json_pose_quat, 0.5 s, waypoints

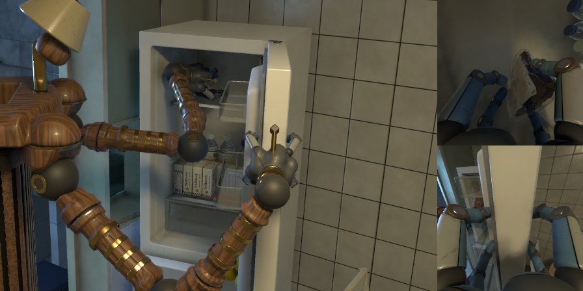R 670 -311 1776, 26 96 0, 68 -18 -71, 103, tips 0 -62 178, 61 2 178, 2 61 178, -60 -1 178. L 675 688 1778, 63 72 -28, 40 -61 -68, 72, tips 0 70 179, 21 0 173, 0 -21 173, -72 -12 179. Camera 221 -1789 2267, 19 94 -29, 98 -19 4
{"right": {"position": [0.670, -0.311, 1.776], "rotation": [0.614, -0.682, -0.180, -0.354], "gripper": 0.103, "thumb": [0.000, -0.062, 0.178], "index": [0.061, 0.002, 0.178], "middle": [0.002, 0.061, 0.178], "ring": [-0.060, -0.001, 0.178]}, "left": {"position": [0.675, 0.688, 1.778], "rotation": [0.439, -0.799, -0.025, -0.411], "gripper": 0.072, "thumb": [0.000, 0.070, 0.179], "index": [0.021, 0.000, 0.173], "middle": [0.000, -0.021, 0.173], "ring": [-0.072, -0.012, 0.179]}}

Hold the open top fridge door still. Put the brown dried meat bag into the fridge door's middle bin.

{"right": {"position": [0.670, -0.307, 1.776], "rotation": [0.613, -0.682, -0.182, -0.355], "gripper": 0.088, "thumb": [0.001, -0.043, 0.174], "index": [0.025, -0.003, 0.167], "middle": [-0.004, 0.025, 0.168], "ring": [-0.028, 0.015, 0.167]}, "left": {"position": [0.674, 0.689, 1.780], "gripper": 0.055, "thumb": [0.000, 0.054, 0.177], "index": [0.022, 0.000, 0.174], "middle": [0.000, -0.022, 0.174], "ring": [-0.050, 0.000, 0.176]}}
